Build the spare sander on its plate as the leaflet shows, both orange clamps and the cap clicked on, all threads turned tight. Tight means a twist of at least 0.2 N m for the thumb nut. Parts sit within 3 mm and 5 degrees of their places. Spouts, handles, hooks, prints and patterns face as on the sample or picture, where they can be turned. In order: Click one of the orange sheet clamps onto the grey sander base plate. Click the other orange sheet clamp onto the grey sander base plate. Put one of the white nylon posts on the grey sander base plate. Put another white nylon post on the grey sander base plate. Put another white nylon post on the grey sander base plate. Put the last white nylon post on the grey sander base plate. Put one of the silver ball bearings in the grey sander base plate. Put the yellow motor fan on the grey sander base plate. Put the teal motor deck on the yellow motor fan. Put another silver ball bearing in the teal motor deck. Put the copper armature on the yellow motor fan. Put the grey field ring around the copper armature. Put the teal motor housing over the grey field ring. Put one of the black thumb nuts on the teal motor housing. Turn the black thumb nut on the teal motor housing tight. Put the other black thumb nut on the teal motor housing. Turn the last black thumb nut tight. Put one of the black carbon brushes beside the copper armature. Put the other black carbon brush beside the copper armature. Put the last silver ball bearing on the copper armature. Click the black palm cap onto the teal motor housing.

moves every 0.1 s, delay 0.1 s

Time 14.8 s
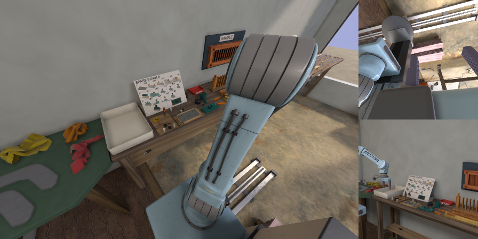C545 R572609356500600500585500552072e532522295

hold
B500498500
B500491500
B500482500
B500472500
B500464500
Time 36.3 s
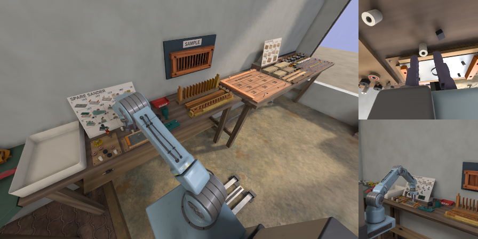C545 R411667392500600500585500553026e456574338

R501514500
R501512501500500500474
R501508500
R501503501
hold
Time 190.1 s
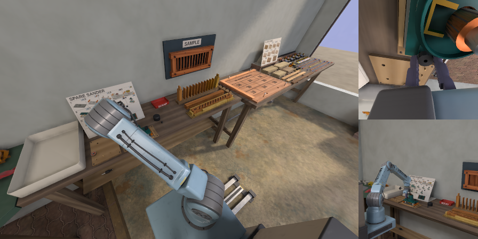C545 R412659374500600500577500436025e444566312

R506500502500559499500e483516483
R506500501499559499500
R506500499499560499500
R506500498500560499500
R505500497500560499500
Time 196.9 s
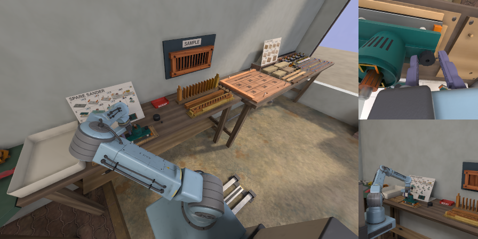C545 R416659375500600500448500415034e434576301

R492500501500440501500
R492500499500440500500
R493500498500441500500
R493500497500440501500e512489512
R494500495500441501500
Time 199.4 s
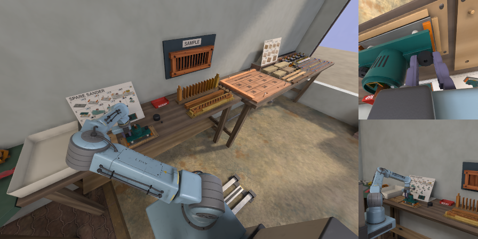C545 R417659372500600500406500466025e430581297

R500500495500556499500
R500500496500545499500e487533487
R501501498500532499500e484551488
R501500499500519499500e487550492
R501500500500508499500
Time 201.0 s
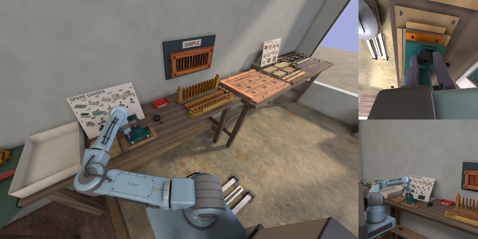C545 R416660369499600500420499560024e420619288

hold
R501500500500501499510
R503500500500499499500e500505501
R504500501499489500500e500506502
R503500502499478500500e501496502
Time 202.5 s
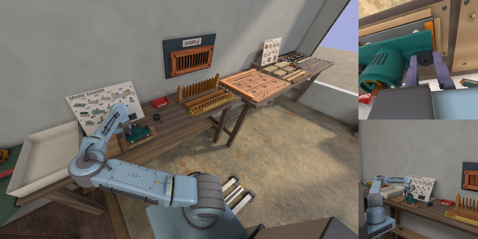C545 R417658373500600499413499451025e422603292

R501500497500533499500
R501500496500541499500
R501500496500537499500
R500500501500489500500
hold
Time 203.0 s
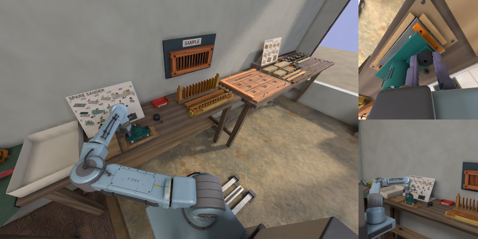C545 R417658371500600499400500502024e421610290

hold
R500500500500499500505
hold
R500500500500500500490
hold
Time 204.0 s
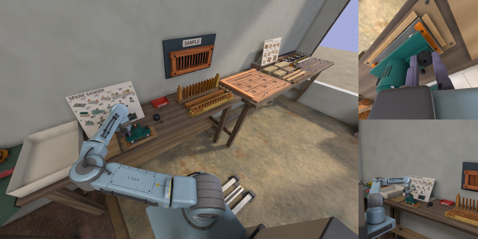C545 R417658371500600499400500496023e421608290

R500500499500511500500
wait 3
R501500500
hold
hold
R502500500500502500512
hold
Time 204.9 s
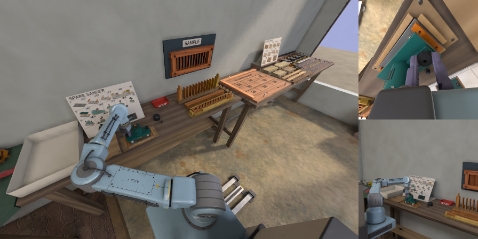C545 R417658371499600499400499508023e421612290

R502500500
hold
hold
hold
hold
R500489500
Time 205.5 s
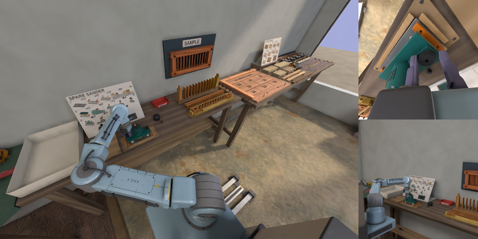C545 R417658371499600499400499509035e421612290

R501477501500499500500
R503463504500495500500
R506455508500489500500
R513458513500480500500
R518468518500472500500
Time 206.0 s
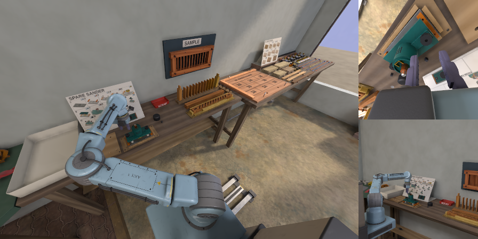C545 R419641374499600499400499497035e423599292

R519481521500468500500
R520491522500466500500
R520500522500466500500
R521504523500465501500
R520508522500466501500
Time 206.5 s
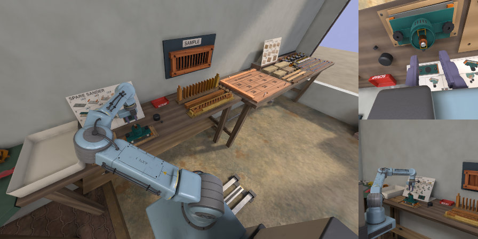C545 R431635385500600499420500440035e431582302

R520510521500466500486
R520512521500466500500e512494523
R520514522500467501500
R520516522500467501500
R521516522500465500500
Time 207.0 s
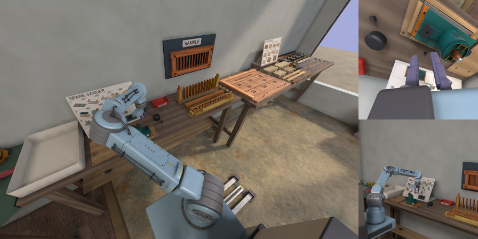C545 R442642397500600499472499404021e439577315

R520515522501466500500
R520515522501465500500
R520515522500466500500
R520516522500467500500
R521519523500466501500e519505527
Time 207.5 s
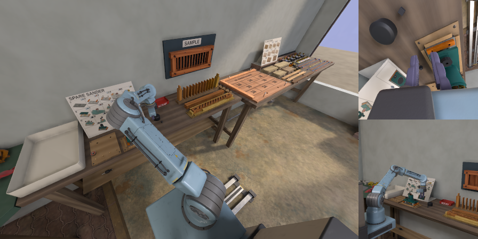C545 R453650409500600500536500407021e449574329

R520521521500467501500e517508525
R517525519500469500500
R516530517500473500500
R511529511501483500500
R505523505501492500500
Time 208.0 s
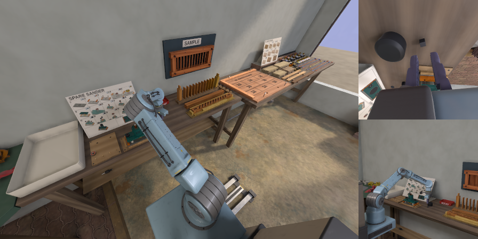C545 R463664419500600499580500440021e458579343

R501513501
hold
hold
hold
hold
R500505499500501500500
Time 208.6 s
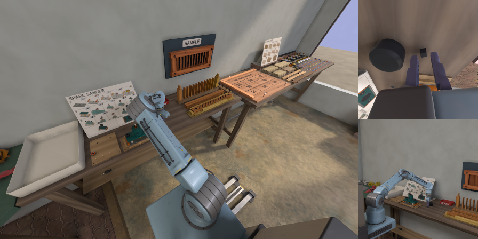C545 R464669420500600500582500443021e459582346

R501509499500502500500
R501511499
R501510499500501500488
R501506499
hold
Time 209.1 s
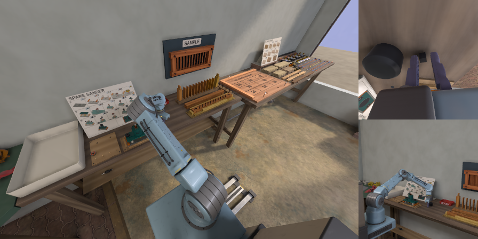C545 R464673419500600500581500442021e458584347

R501499500
R501499500500500500495
hold
R500500500
R500500500500500500504
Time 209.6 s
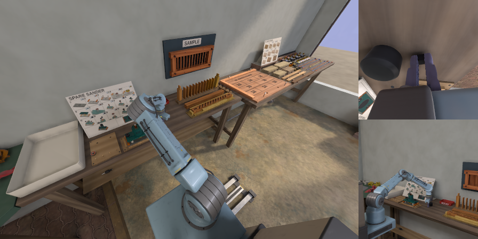C545 R464673419500600500581500441011e458584347

hold
hold
R499490499500499500500
R496479497500497499500
R487468489501489499500
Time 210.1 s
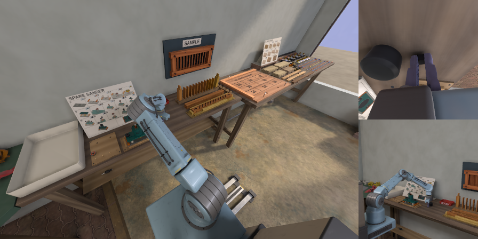C545 R464672419500600500581500442011e459583346

R477465480501480498500
R469465472501474496500
R465470469501471496500e488475465
R463473467501469496500e488478465
R464474468501469495500
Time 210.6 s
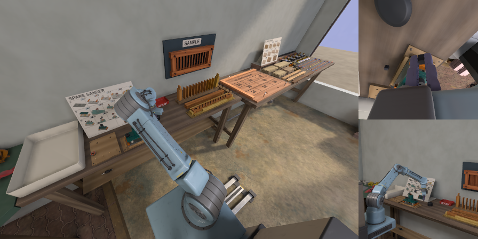C545 R451654408504600503597497476011e455569332

R464475468500469495500
R463475468499469495500
R463476468499470495500
R465480470499472495500
R475494478499479496500
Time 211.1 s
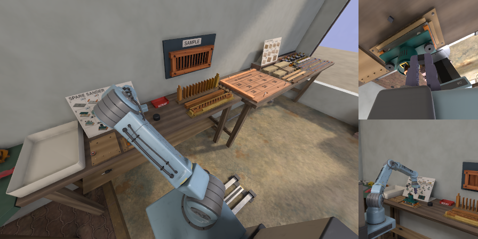C545 R431641390511599507593488533011e452559316

R486508488499488498500
R494509495500495499500
hold
R500500500500500500500
hold
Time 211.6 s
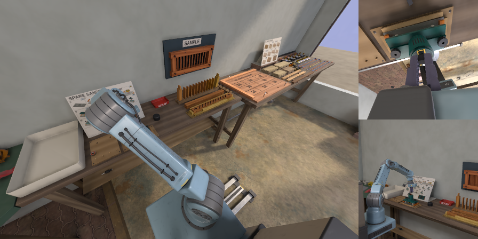C545 R424640384513599509583484553011e450559312

R501501500
R503504499500503500500
R504508499499505500500
R503509498
R503508498
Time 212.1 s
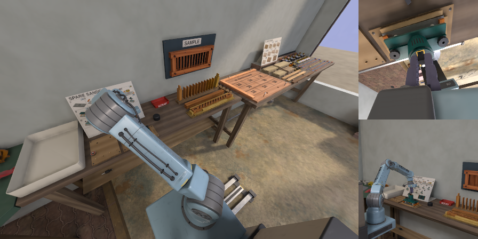C545 R425642384514599508585484550011e449559312

R501506499
R500504500
R499502500
R499501499
R498501499
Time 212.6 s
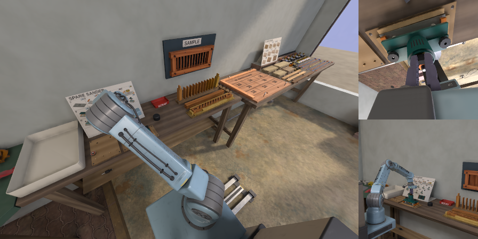C545 R425645383514599507586485549011e449560313

R498501499500500501500
R499501500497500505500
R500502500495500509500
R501503500494500509500
R501503500495500507500
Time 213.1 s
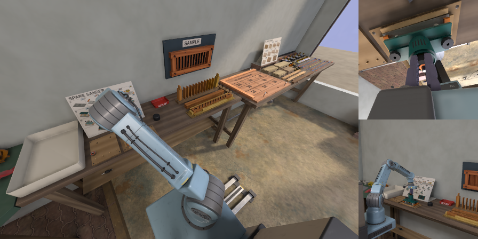C545 R425646383507600504586492550011e451558315

hold
R500502500499500502500
Re497502498
hold
hold
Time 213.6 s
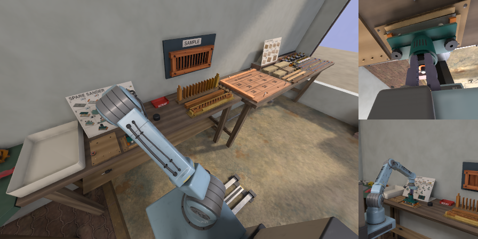C545 R425646383500600499587501550011e454557317

R500501500500500500510
R499500500
hold
hold
hold
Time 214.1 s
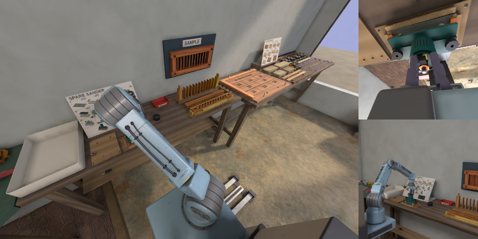C545 R425646383500600499587501550021e454558317

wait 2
R500491500
R500483500500498500500
R498480503500489500500
R497484506500479500500
R497491509500473500500
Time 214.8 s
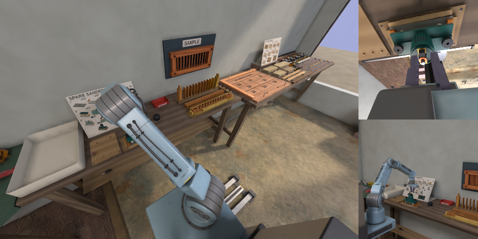C545 R424639384500600499580501559021e456555317

R498499509501470500500
R497505510500468500500
R497507509500469500500
R498507510500469501500
R497507510500469501500
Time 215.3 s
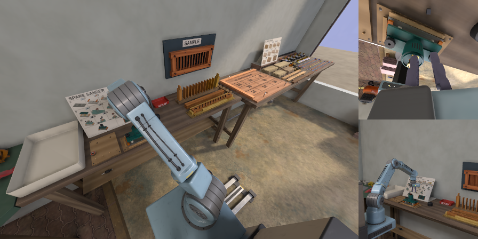C545 R423640389501600499535500594021e460556324

R497508510501469501500
R497510510501469500500
R498511509500470500500e502509512
R498512509500469500500e502510513
R498514510500468501500e503511515
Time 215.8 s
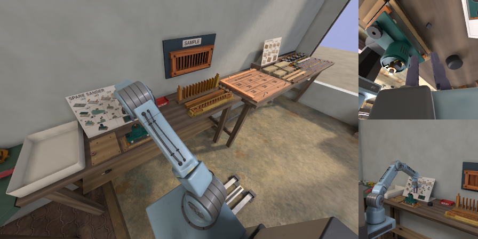C545 R421645394500600500477500597021e462560332

R498517510500469501500
R497522510500470500500
R497527509501471500500
R498530507501477501500
R499532505500483501500
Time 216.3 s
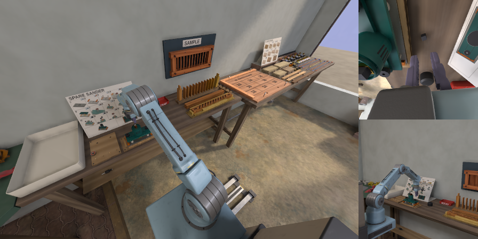C545 R420657399500600500428500570021e463568340

R499529503500491500500
R500522501
R500511499
R500503500
R500500500500500500500
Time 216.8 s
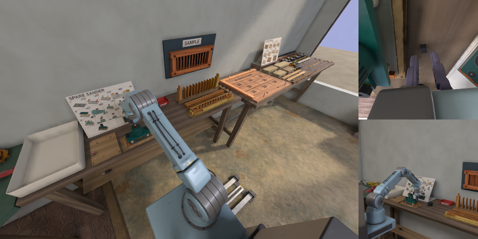C545 R420668400500600500421500561021e462575345

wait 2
R499504501500501500500
R498509502500502500500
R498512502
R499511501500501500488
R499506500
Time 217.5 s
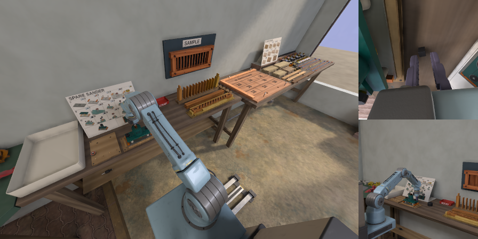C545 R419672401500600500422500562021e461578346

R499502501
hold
R500500500500500500495
R500500500
hold
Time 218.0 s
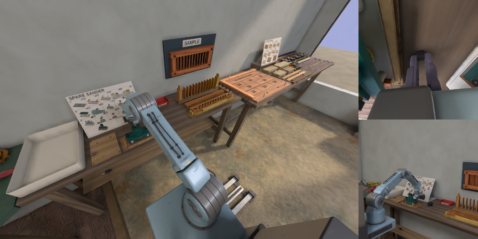C545 R419673401500600500422500563011e461579346

R500501500500500500504
hold
hold
R500490500
R500478500500501500500
